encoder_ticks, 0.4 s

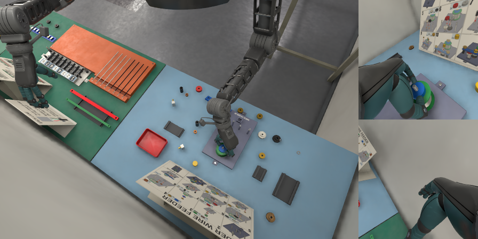R joints -30 59 47 129 66 -80 14, 405 -467 411, 0 0 -100, 100 0 0, 96, tips 15 -12 123, 21 106 124, 4 106 125, -13 107 122. L joints 3 15 -35 93 -23 -70 86, 494 155 53, 15 -13 -98, -76 -65 -3, 19, tips 17 -23 107, 17 -69 109, 6 -45 63, -10 -43 55. Torso joints 525. Base. Camera 751 64 974, -40 -12 -91, -6 99 -10
1703,2721,2584,3510,2803,1142,2209,96,15,-12,123,21,106,124,4,106,125,-13,107,122,2085,2218,1653,3110,1791,1254,3030,19,17,-23,107,17,-69,109,6,-45,63,-10,-43,55,525,0,0,2048

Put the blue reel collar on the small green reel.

1703,2722,2584,3510,2804,1141,2209,96,15,-12,123,21,106,124,4,106,125,-13,107,122,2088,2227,1653,3144,1802,1225,3019,38,16,-7,117,15,-86,117,6,-44,68,-10,-41,60,525,0,0,2048
